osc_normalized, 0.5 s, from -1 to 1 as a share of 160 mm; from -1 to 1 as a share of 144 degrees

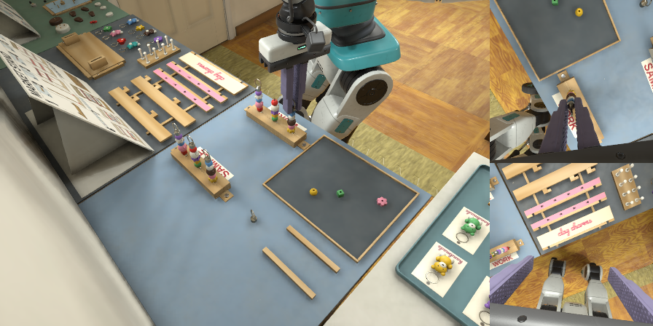R 367 69 262, 0 0 -100, 0 -100 0, 128. L 261 387 102, 0 0 -100, 97 24 0, 12. Base. Camera 423 913 565, -5 -64 -77, -98 18 -8

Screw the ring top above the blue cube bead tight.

[0.000, 0.000, 0.000, 0.000, 0.000, 0.000, -1.00, 0.000, 0.000, 0.000, 0.000, 0.001, -0.166, 0.87, 0.000, 0.000, 0.000]
